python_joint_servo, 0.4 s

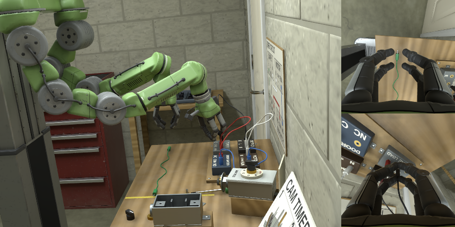R joints -26 18 38 54 148 113 40, 596 80 89, 23 20 -95, -64 77 1, 0, tips 18 -5 147, 18 5 147, -18 6 147, -18 -9 147. L joints -6 -44 88 68 51 -149 -114, 401 206 104, -1 17 -99, 100 4 0, 16, tips 18 16 147, 18 -16 147, -18 -17 147, -18 17 146. Torso joints 761. Base. Camera 649 -1298 544, -15 96 -25, 99 12 -10
right.servo_j([-0.462, 0.307, 0.657, 0.948, 2.576, 1.964, 0.706])
right.gripper.move(0.000)
right.move_thumb(0.018, -0.005, 0.147)
right.move_index(0.018, 0.005, 0.147)
right.move_middle(-0.018, 0.006, 0.147)
right.move_ring(-0.018, -0.009, 0.147)
left.servo_j([-0.105, -0.761, 1.530, 1.191, 0.885, -2.606, -1.995])
left.gripper.move(0.016)
left.move_thumb(0.018, 0.016, 0.147)
left.move_index(0.018, -0.016, 0.147)
left.move_middle(-0.018, -0.017, 0.147)
left.move_ring(-0.018, 0.017, 0.146)
torso.move(0.761)
base.move(0.000, 0.000, 0.000)

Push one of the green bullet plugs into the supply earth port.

right.servo_j([-0.461, 0.308, 0.627, 0.944, 2.599, 1.920, 0.726])
right.gripper.move(0.001)
right.move_thumb(0.018, 0.009, 0.140)
right.move_index(0.018, -0.017, 0.135)
right.move_middle(-0.018, -0.014, 0.136)
right.move_ring(-0.018, 0.013, 0.136)
left.servo_j([-0.105, -0.757, 1.529, 1.187, 0.885, -2.605, -1.996])
left.move_middle(-0.018, -0.016, 0.147)
left.move_ring(-0.018, 0.017, 0.147)
